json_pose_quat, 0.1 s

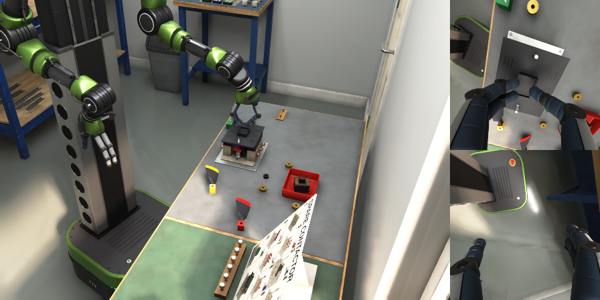R 175 -201 888, 4 -1 -100, 100 -5 4, 126, tips 0 -75 146, 12 74 147, -12 74 147. L 447 267 884, -3 -4 -100, 87 50 -4, 15, tips 0 15 142, 12 -17 144, -12 -17 144. Base. Camera 1188 -874 1732, -48 66 -58, 80 60 2
{"right": {"position": [0.175, -0.201, 0.888], "rotation": [0.020, 0.725, 0.688, 0.010], "gripper": 0.126, "thumb": [0.000, -0.075, 0.146], "index": [0.012, 0.074, 0.147], "middle": [-0.012, 0.074, 0.147]}, "left": {"position": [0.447, 0.267, 0.884], "rotation": [0.005, -0.502, -0.865, 0.023], "gripper": 0.015, "thumb": [0.000, 0.015, 0.142], "index": [0.012, -0.017, 0.144], "middle": [-0.012, -0.017, 0.144]}, "base": [0.000, 0.000, 0.000]}

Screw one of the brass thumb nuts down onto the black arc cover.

{"right": {"rotation": [0.021, 0.725, 0.688, 0.010]}, "left": {"position": [0.439, 0.288, 0.894], "rotation": [-0.001, -0.247, -0.969, 0.024], "gripper": 0.029, "thumb": [0.000, 0.025, 0.146], "index": [0.012, -0.024, 0.147], "middle": [-0.012, -0.024, 0.147]}}
